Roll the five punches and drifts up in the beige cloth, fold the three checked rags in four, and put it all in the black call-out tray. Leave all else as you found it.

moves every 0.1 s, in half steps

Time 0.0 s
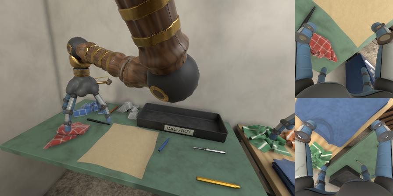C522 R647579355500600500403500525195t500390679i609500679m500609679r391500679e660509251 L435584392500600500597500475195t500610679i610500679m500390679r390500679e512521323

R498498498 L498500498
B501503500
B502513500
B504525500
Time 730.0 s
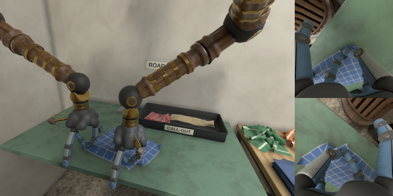C522 R487619363500600500407500538000t500499677i615500677m500513677r384500677e570486370 L435615381500600500403500526000t500509679i616500677m500489679r384500677e347492397

R500474502500498500500 L500482494500502500500
R500474500500496500500t500508495m500488493 L500482496
R500476500 L500482496500504502500
R500486500 L500488496
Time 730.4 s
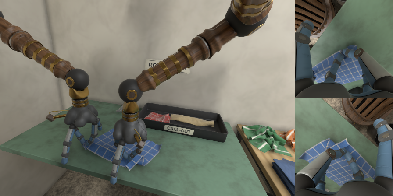C522 R487614364500600500407500536000t500499677i615500677m500513677r384500677e570482370 L435612380500600500404500527000t500509679i616500677m500489679r384500677e347489398

Rt500506495 L502494496500500500500
L502498498
Rt500506496i499500500m500489494r501500500
Rt500502498i498500501m500494497r502500500
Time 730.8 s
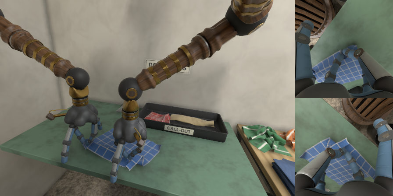C522 R487613364500600500407500536000t500498677i614500677m500512677r385500678e570482370 L435611380500600500404500528000t500509679i616500677m500489679r384500677e347489398

Rt500494500i509500496m500501499r491500495 L502500496
R498500498t500482501i517500491m500511501r476500486 L504502496
R496502498t500479502i522500487m500517502r478500487 L506506496
R494502498500502500500t500480502i516500490m500515503r484500489 L506508494
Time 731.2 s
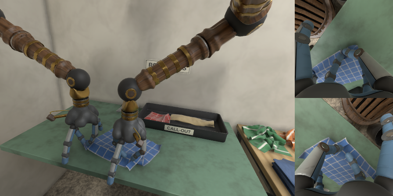C522 R486613364500600500407500536017t500483678i628500670m500520677r367500668e570482371 L436611380500600500404500528000t500509679i616500677m500489679r384500677e348490398

R494502496i515500490r488500491 L508508494
R494502496i510500492 L508508496
R494502498500502500500i508500493m500501500 L508508496
R494502498m500499500r497500498 L506508494502502500500
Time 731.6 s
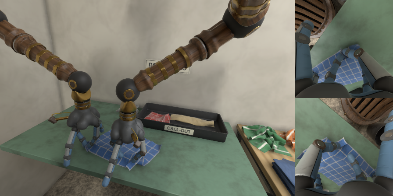C522 R484614364500600500407500538037t500472679i641500662m500528679r355500659e569483371 L438614380500600500404500528000t500509679i616500677m500489679r384500677e349492399

R496502498t500501500i503500497m500499500 L506508494
R496502498i503500497 L508508494
R496502498i503500497 L506506496
R498500498500502500500i503500497 L504502498
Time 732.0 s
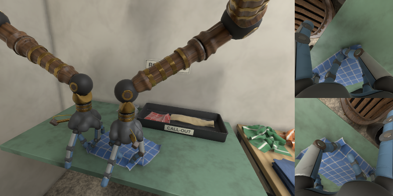C522 R483615363500600500407500538035t500473679i639500664m500528679r354500658e568484371 L439616379500600500404500528000t500509679i616500677m500489679r384500677e351494399

Ri503500497 L502500498
Ri503500497
hold
Ri505500496
R500500498i506500495
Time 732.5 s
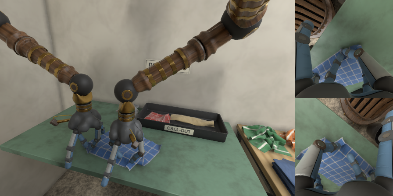C522 R483615363500600500408500539035t500473679i638500665m500528679r354500658e568485371 L439616379500600500404500528000t500509679i616500677m500489679r384500677e351495399

R500504498
R500508498i505500496
R502512496i505500496
R500514496
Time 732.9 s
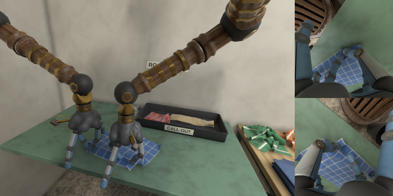C522 R483617363500600500408500538035t500473679i642500661m500528679r354500658e568486371 L439616379500600500404500528000t500509679i616500677m500489679r384500677e351494399

R500516498i505500496
R500514498
R502510498502500502500
R502508498
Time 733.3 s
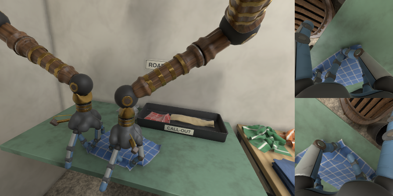C522 R483620364500600500408499538035t500473679i644500659m500528679r354500658e567489370 L439616379500600500404500528000t500509679i616500677m500489679r384500677e351494399

Ri502500498
hold
Rt500499500
hold
hold
R500502498i503500497
hold
R500504498t500499501
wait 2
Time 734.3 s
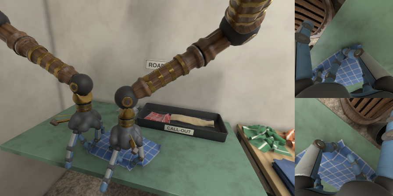C522 R483620364500600500408500538035t500473678i644500660m500527679r354500658e567489370 L439616379500600500404500528000t500509679i616500677m500489679r384500677e351494399

Rt500502501i502500498m500496500
Rt500504500m500495500
hold
Rt500504500m500495500
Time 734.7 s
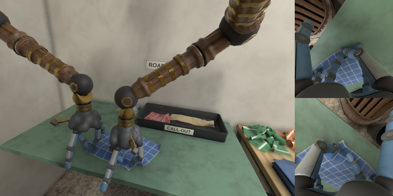C522 R483620364500600500408500538026t500477678i643500661m500523679r354500658e567489370 L439616379500600500404500528000t500509679i616500677m500489679r384500677e351495399

Rt500503501m500495500
Rt500503501
Rt500503501m500495500
Rt500504501m500495500
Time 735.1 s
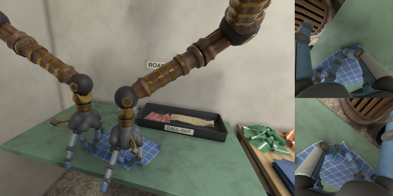C522 R483620364500600500408500538016t500482678i643500661m500518679r354500658e567489370 L439616379500600500404500528000t500509679i616500677m500489679r384500677e351495399

Rt500504501m500495500
Rt500504501m500495500
Rt500504500m500495500
Rt500504500m500495500
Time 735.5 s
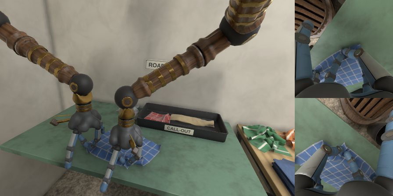C522 R483620364500600500408500538003t500489678i643500661m500512679r354500658e567489370 L439616379500600500404500528000t500509679i616500677m500489679r384500677e351495399

Rt500504501m500495500
Rt500504501m500495500
R502504496t500501500m500497500
Rt500505497i502500498m500491495r501500501
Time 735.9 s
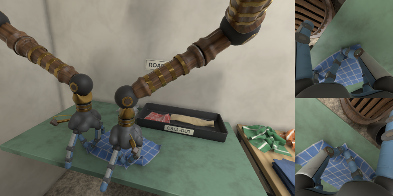C522 R483620364499600500408499538000t500490680i643500661m500510680r354500658e568489370 L439616379500600500404500528000t500509679i616500677m500489679r384500677e351494399

Rt500509495i498500501m500486492r505500505
R502504496t500510495i494500505m500485492r508500507
Ri492500506r508500507
Ri494500504r508500506
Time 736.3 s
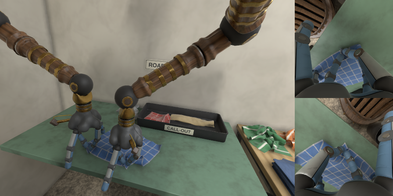C522 R483620364499600500408499538000t500491680i634500668m500510680r361500664e568489370 L439616379500600500404500528000t500509679i616500677m500489679r384500677e351495399

Ri495500503r509500507
Ri499500501r508500505
Ri502500499r508500505
Rt500511494m500483490r505500503
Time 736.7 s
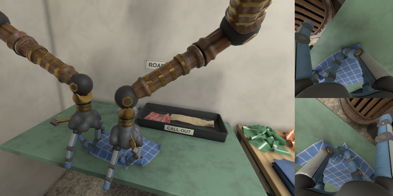C522 R483620364499600501408499538000t500491680i627500672m500510680r371500670e568489370 L439616379500600500404500528000t500509679i616500677m500489679r384500677e351494399

Rt500512493m500481489r507500504
Rt500513493r506500504
hold
Rr503500502
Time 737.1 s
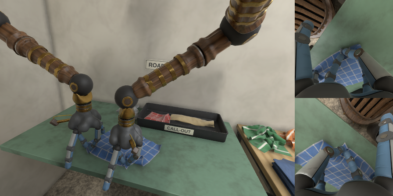C522 R483620364499600501408499538000t500491680i630500671m500510680r377500675e568489370 L439616379500600500404500528000t500509679i616500677m500489679r384500677e351494399

Rr500500499
Ri499500500r499500499
R502502498r499500499 L500496496
R504492502500498500500r503500501 L500492494
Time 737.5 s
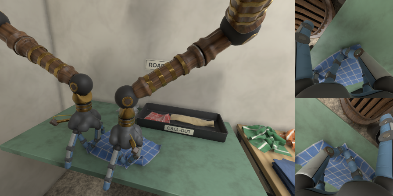C522 R483620364499600500408499538000t500491680i628500671m500510681r377500674e568489370 L439615379500600500404500528000t500509679i616500677m500489679r384500677e351494399

R504476504500496498500i496500502 L498484494
R504456508500496498500i494500504r504500502 L498470496
R505444510500496500500i493500504r504500502 L498458496498500500500
R506440508e512448505 L500454498
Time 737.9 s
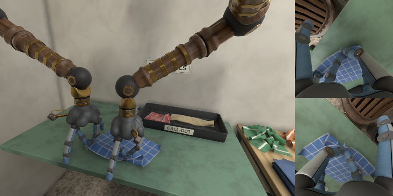C522 R484610366500600500406500535000t500491680i622500675m500510681r382500677e569482371 L438608378500600500404500528000t500509679i616500677m500489679r384500677e349491399

R506440506500504500500i499500500e510448505 L500452500500498500500
R506440506500508500500i499500500 L502448502500494500500
R506442506500510500500i498500501 L502444502500492500500
R504442504500512500500i497500501 L502442504500492500500
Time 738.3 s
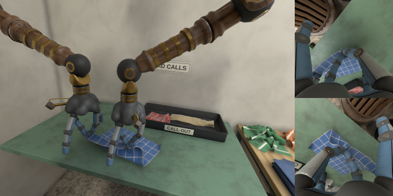C522 R485597368500600501409500541000t500491680i620500675m500510681r384500677e572472371 L438597379500600500403500524000t500509679i616500677m500489679r384500677e346484399

R504442504500510500500i497500501 L504440504500492500500e500460506
R504442504500510500500 L504440506500494502500
R504442502498510500500i497500501e508456496 L504442506500494502500
R504442502498510500500 L502442504500494500500
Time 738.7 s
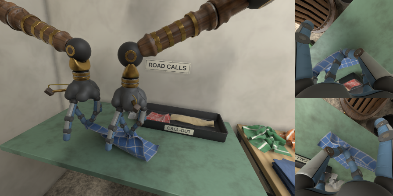C522 R486584369500600500412500548000t500491680i617500677m500510681r384500677e575463370 L439583381500600500402500519000t500509679i616500677m500489679r384500677e345475400

R502442500500510500500 L502440502500494500500
R502442500500510500500 L502440500500492500500
R502442498500512500500e508456492 L500440500500492500500
R502440498500514500500 L500440500500490500500
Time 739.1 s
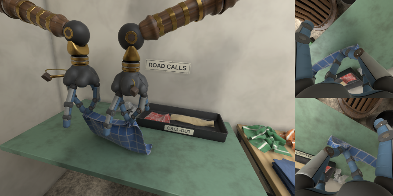C522 R486571369500600500417500556000t500491680i616500677m501510681r384500677e578454368 L439570382500600500401500513000t500509679i616500677m500489679r384500677e343467400

R502440498500514500500 L500440498500490500500
R502440496500514500500 L502440496500490500500
R500440496500514500500 L502440496500488500500
R500440494500516500500e505460490 L500440496500488502500e496454494
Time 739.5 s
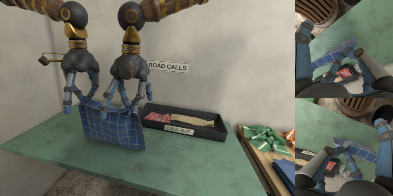C522 R486557369500600500424500565000t500491680i616500677m501510681r384500677e580445365 L439557381500600500400500504000t500509679i616500677m500489679r384500677e340459398

R502440496500516500500e505456486 L498440496500488502500
R502440494500516500500 L500440496500488500500
R500446492500514500500 L500444494500490500500
R500458494500510500500 L500456494500492500500
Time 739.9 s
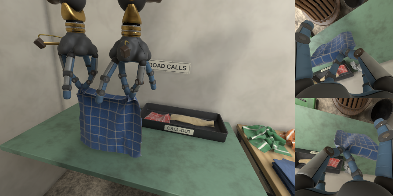C522 R486546368500600501431500572000t500491680i615500677m501510681r384500677e582436362 L438546381500600500400500497000t500509679i616500677m500489679r384500677e339449397

R500472496498506500500 L500472494
L502488498500498500500
R500496498500502500500
L502500498
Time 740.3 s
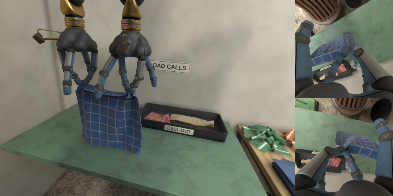C522 R486542368500600500434500575000t500491680i615500677m501510681r384500677e582434361 L438542381500600500400500494000t500509679i616500677m500489679r384500677e338448396

hold
R502500496 L500498496
hold
hold
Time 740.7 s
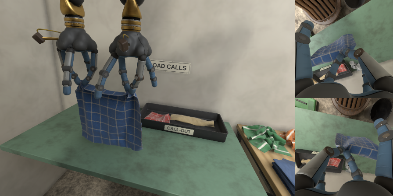C522 R486543368500600500434500575000t500491680i615500677m501510681r384500677e582434361 L438542381500600500400500494000t500509679i616500677m500489679r384500677e338447396

hold
hold
hold
hold
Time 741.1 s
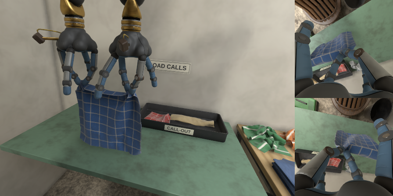C522 R486543368500600500434500575000t500491680i615500677m501510681r384500677e582434361 L438542381500600500400500494000t500509679i616500677m500489679r384500677e338447396

hold
hold
hold
hold
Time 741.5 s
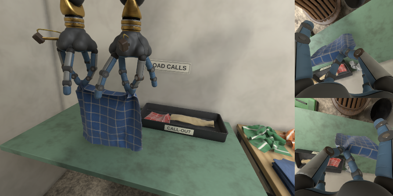C522 R486543368500600500434500575000t500491680i615500677m501510681r384500677e582434361 L438542381500600500400500494000t500509679i616500677m500489679r384500677e338447396

hold
hold
hold
hold
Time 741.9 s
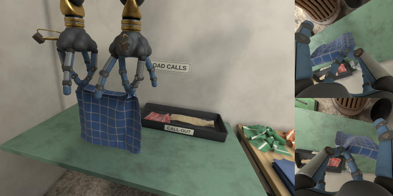C522 R486543368500600500434500575000t500491680i615500677m501510681r384500677e582434361 L438542381500600500400500494000t500509679i616500677m500489679r384500677e338447396

hold
hold
hold
hold
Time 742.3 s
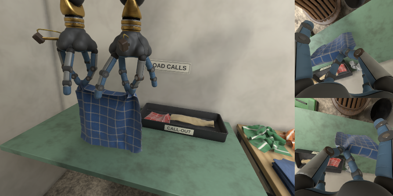C522 R486543368500600500434500575000t500491680i615500677m501510681r384500677e582434361 L438542381500600500400500494000t500509679i616500677m500489679r384500677e338447396

hold
hold
hold
hold
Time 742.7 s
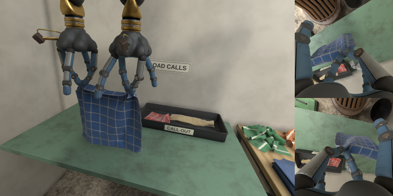C522 R486543368500600500434500575000t500491680i615500677m501510681r384500677e582434361 L438542381500600500400500494000t500509679i616500677m500489679r384500677e338447396

R502508500 L502508500
R504518504e498508504 L504520504
R505532512 L505534510
R507540520 L507544516e511524511
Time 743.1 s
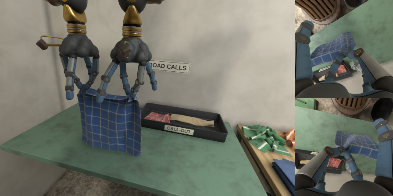C522 R486548370500600500434500575000t500491680i615500677m501510681r384500677e582436362 L439548383500600500400500494000t500509679i616500677m500489679r384500677e339451397

R509544525 L507546522e514528509
R510542529 L509542527e512528509
R508538529 L510538529500500500500
R508536533 L510536531
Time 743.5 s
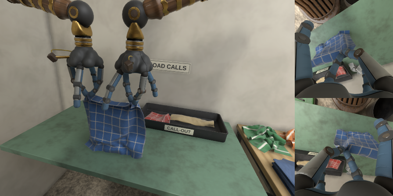C522 R488557377500600500434500575000t500491680i615500677m501510681r384500677e582443364 L441558390500600499400500494000t500509679i616500677m500489679r384500677e341456399

R510538533 L510538533
R512536535 L510536537
R512534537e500522504 L510534537
R510534535e496522506 L512532537
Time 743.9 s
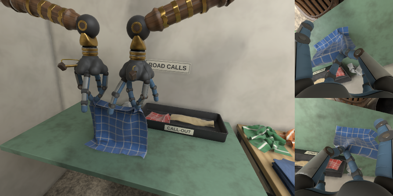C522 R491566386500600499434500575000t500491680i615500677m501510681r384500677e582449365 L443566398500600499400500494000t500509679i616500677m500489679r384500677e344462401

R510534537e496524506 L512532537
R512532537e496522506 L510534537
R512532537 L512534537
R512532539 L512532537
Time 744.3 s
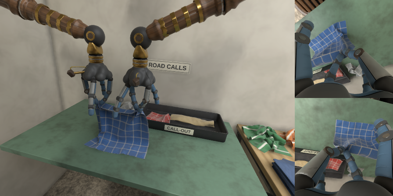C522 R492572394500600499434501575000t500491680i615500677m501510681r384500677e581454366 L445573406500600499400500494000t500509679i616500677m500489679r384500677e347467402

R512532539 L512532537
R512532539 L512530539
R512530539 L512528541e525514511
R512528541e487520509 L512528541
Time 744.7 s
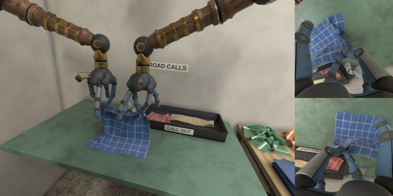C522 R495581404500600499434501575000t500491680i615500677m501510681r384500677e579460367 L448581416500600499400500494000t500509679i616500677m500489679r384500677e351471404

R512524543 L514524543
R512520545 L514520543
R513518545 L513518545
R513516547 L513516547
